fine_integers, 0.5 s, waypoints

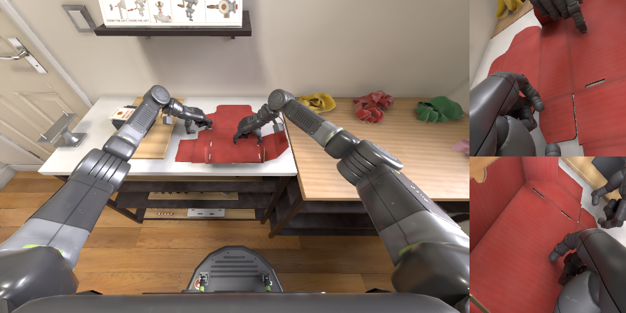R 565 -54 15, 1 0 -100, 3 100 0, 57, tips 12 -4 122, 15 93 123, 6 44 74, -10 40 66, -22 39 60. L 630 150 15, 2 -9 -100, -31 95 -9, 26, tips 16 -18 106, 16 -75 107, 6 -43 74, -10 -40 66, -22 -39 60. Base. Camera 102 0 536, 60 0 -80, -1 -100 0
56479,-5397,1456,399,31353,76,5750,1241,-424,12219,1523,9281,12309,601,4371,7398,-956,3975,6642,-2151,3876,5966,63048,14969,1515,-4921,30908,-1415,2613,1607,-1819,10610,1637,-7528,10718,621,-4336,7429,-991,-4044,6624,-2169,-3910,5984,0,0,0

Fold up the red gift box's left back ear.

56259,-5764,-394,461,31444,-406,4065,1348,713,12233,1417,9153,12481,602,4394,7417,-958,3984,6596,-2131,3917,5950,63213,14526,53,-4941,30891,-1360,2653,1653,-1827,10623,1612,-7482,10794,623,-4400,7403,-994,-4050,6636,-2130,-3977,5983,-1,18,2
